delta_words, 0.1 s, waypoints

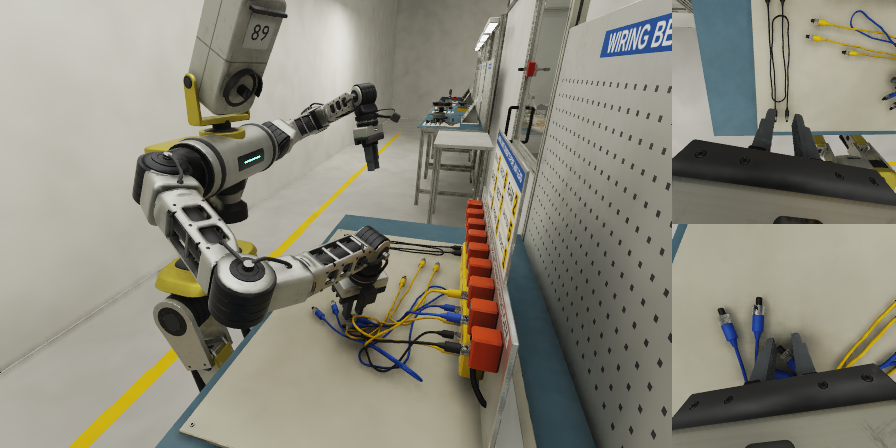R 41 515 719, -14 95 28, 89 -1 46, 22. L 115 268 1119, 17 98 -10, -50 0 -87, 24. Base. Camera 530, 0 38 92, 100 0 0

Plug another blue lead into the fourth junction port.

R right 1 cw 1 L down 1 tipaway 0 B500500500
